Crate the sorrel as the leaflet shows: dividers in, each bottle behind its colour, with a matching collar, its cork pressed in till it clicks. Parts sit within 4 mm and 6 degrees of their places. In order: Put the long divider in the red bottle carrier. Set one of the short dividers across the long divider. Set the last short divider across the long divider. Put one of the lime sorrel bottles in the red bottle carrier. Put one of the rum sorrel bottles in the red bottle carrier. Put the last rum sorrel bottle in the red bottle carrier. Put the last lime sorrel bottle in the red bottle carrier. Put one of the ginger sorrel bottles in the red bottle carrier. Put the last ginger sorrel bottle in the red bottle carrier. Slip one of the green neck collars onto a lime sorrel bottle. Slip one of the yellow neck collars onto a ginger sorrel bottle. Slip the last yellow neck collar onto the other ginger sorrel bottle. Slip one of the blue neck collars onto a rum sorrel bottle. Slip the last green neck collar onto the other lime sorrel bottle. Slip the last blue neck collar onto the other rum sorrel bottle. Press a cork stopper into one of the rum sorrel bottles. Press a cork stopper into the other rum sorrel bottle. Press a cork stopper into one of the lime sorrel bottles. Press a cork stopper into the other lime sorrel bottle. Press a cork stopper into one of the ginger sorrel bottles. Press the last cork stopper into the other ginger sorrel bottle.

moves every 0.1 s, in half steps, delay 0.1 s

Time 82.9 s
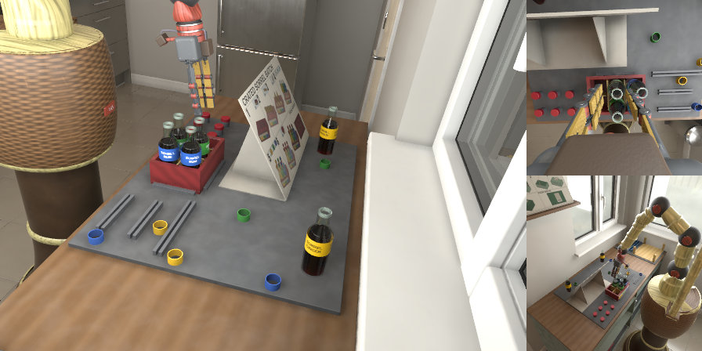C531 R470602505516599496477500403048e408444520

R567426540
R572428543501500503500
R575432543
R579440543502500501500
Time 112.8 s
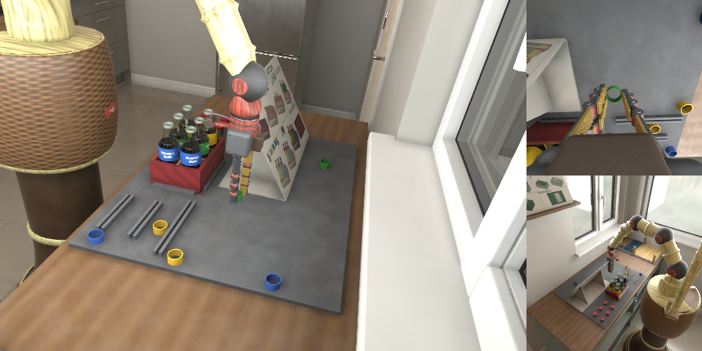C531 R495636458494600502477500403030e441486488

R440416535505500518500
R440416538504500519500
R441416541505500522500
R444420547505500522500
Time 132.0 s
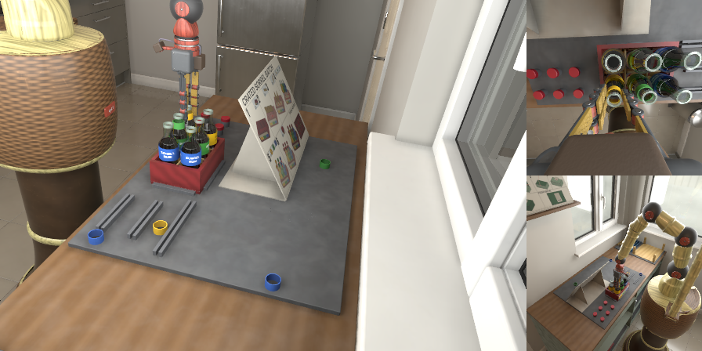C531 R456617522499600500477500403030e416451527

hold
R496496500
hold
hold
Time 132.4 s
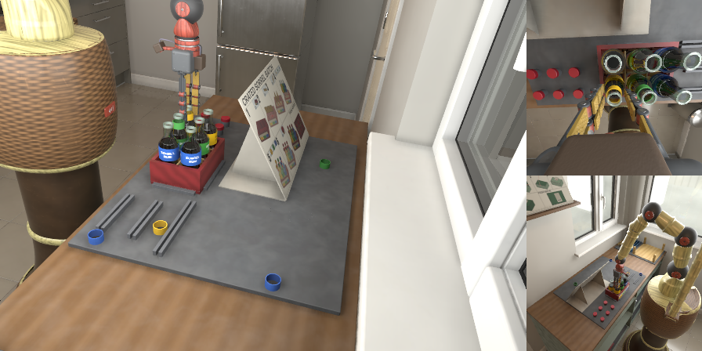C531 R456617522499600500477500403045e416451527

hold
R499486497
R498468499
R497450498500500500503
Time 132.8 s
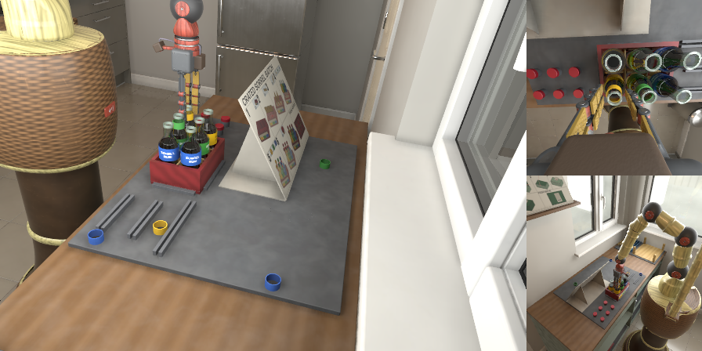C531 R457615522499600500477500403045e414449527

R494444494
R496448476500498500500
R496458450
R494466423500496500500
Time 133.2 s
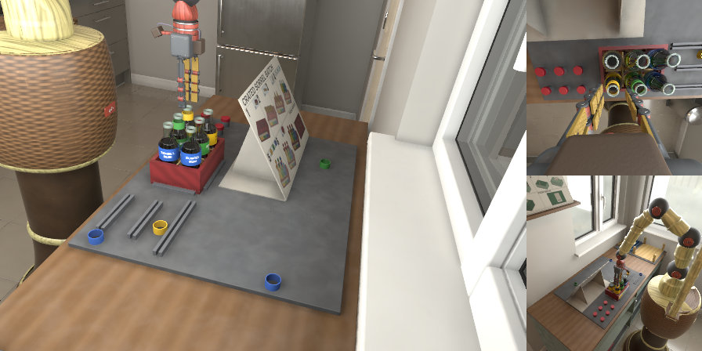C531 R456606520499600500478499403047e408443527

R492474405501496498500
R490480396498494499500
R490488392498494499500
R492502393498494499500
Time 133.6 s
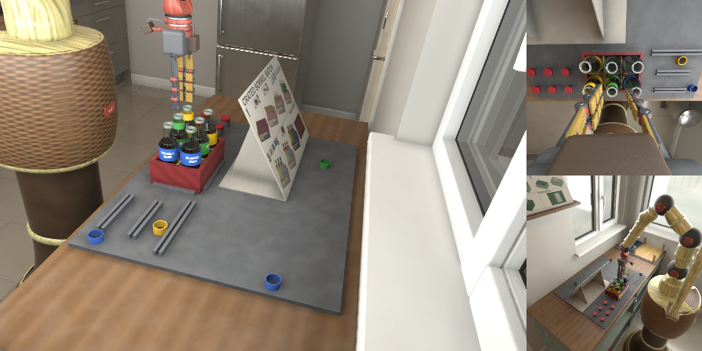C531 R455600502500600501481501402048e403441518

R493516396498494499500
R495532400497494498500
R494546404497494498500
R495556411497494498500
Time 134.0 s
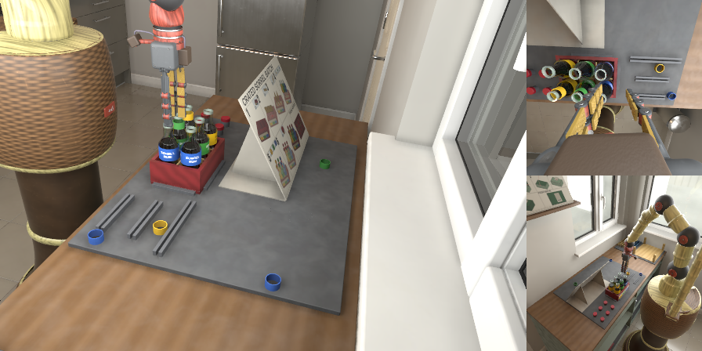C531 R454603480502600501485502401048e405445506

R497562415497494498500
R497566418497492498500
R498568421497492498500
R499570423497494498500
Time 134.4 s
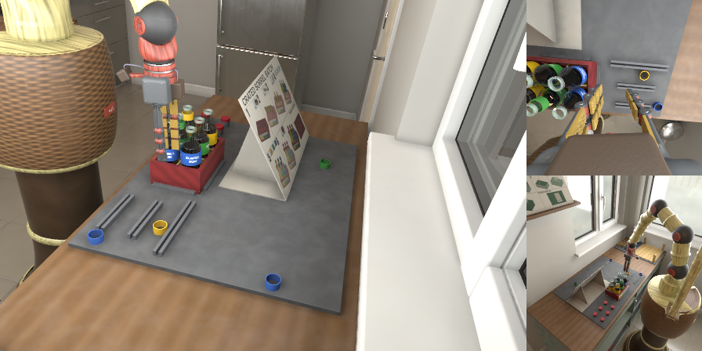C531 R454618459503600502491502400048e412459488

R498574425497496498500
R499574431497496498500
R500570436497494498500
R500560451
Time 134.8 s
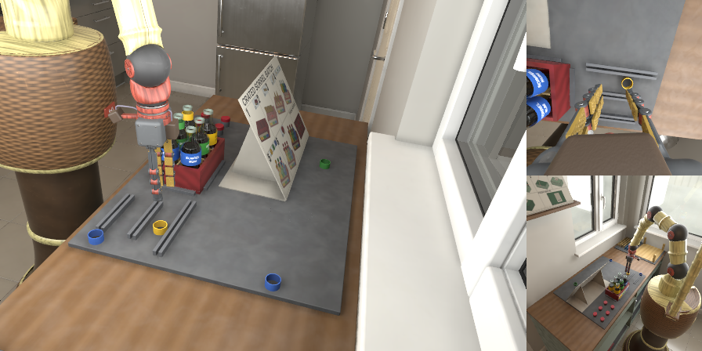C531 R454634443504600502495502400048e416474475

R499546471497498498500
R499528490
hold
hold
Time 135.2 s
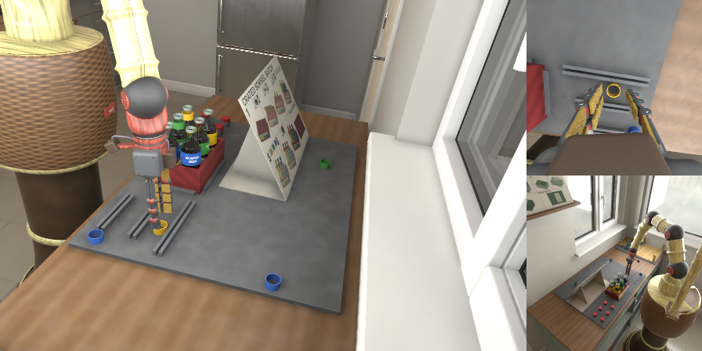C531 R454643437505600501496501400048e418480471

hold
R497498501
R497504501
R498512503
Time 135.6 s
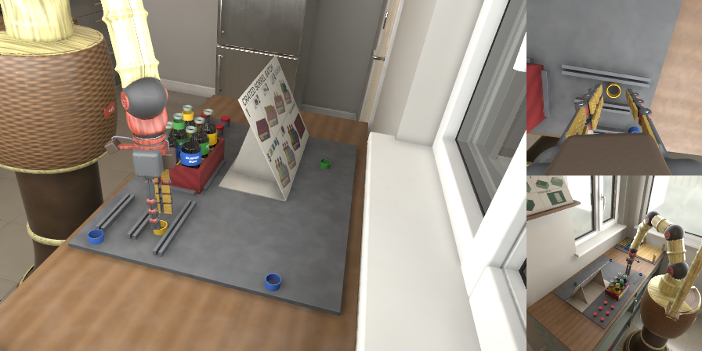C531 R454643437505600500496500400048e418480471

R500520504
R501524503
R499522502500500500477
R496516502
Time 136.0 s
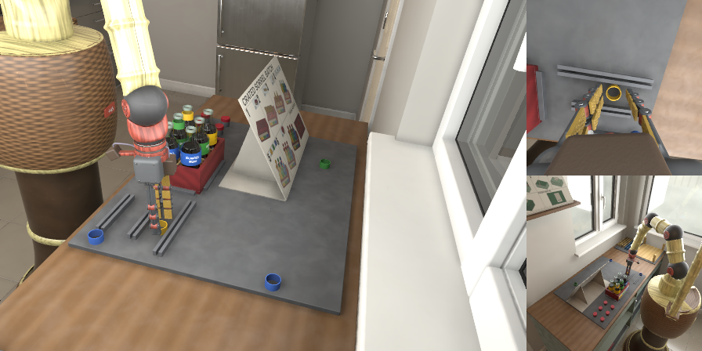C531 R454648437505600500496500400048e419484470

R496506502
R498500503
hold
hold
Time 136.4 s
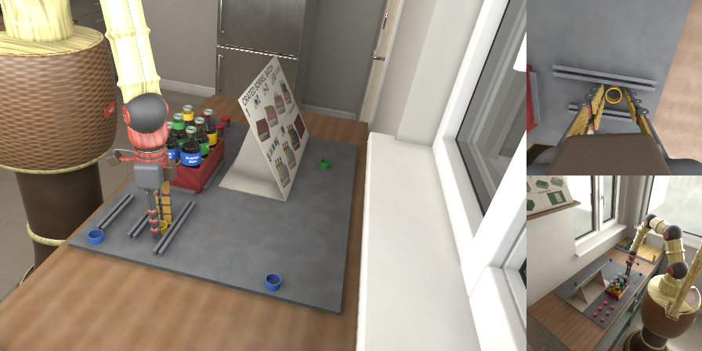C531 R454651437505600501496501400039e420486469

hold
hold
R499496502500500500495
hold
hold
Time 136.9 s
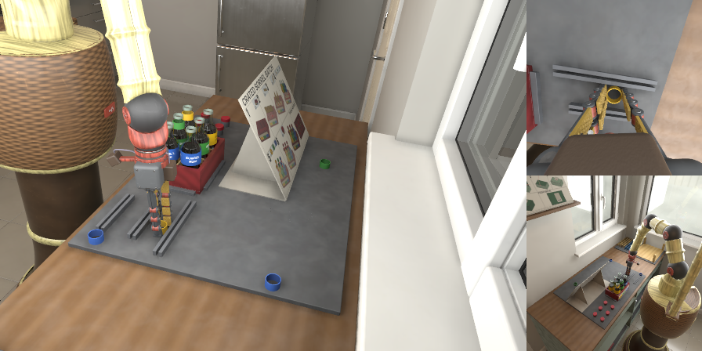C531 R454651437505600501496501400030e420486469

hold
hold
R498496503
hold
R498496503
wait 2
R500480504
R501464510
R509446527500502504500
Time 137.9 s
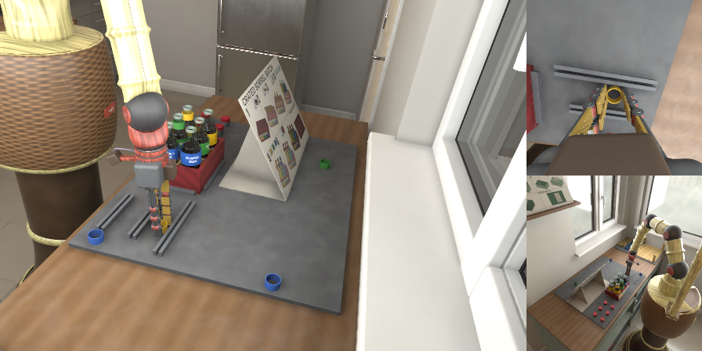C531 R454650438505600501496501400030e420485470

R515436547501504510500
R522424559501504513500
R525420565502504515500
R525418568502506515500
